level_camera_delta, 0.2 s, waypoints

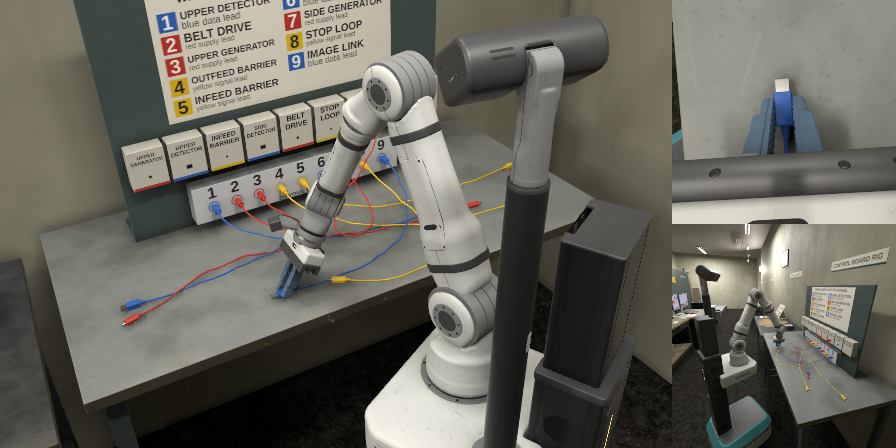R -162 920 1174, -45 86 -22, -44 0 90, 15. Base. Camera 936, -3 54 84, 100 6 0

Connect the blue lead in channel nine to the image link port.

R510470510500502500485 B500500500
